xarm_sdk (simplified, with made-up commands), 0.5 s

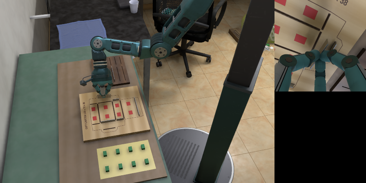R 431 239 71, 1 0 -100, 56 -83 0, 0, tips 0 -9 153, 6 3 152, -6 3 151. Base. Camera -134 980 1016, 33 -62 -71, -89 -46 0
arm.set_servo_cartesian([430.5, 238.8, 70.6, 179.7, -0.2, 34.1])
arm.set_gripper_position(0)
arm.move_thumb(0.0, -9.3, 152.7)
arm.move_index(5.7, 3.3, 151.7)
arm.move_middle(-5.6, 3.2, 150.9)
base.move(0.0, 0.0, 0.0)

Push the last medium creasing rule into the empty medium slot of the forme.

arm.set_servo_cartesian([424.9, 247.8, 54.7, 180.3, 0.1, 39.6])
arm.set_gripper_position(109)
arm.move_thumb(0.0, 14.2, 137.9)
arm.move_index(-13.3, -13.7, 133.8)
arm.move_middle(17.4, -10.8, 131.9)
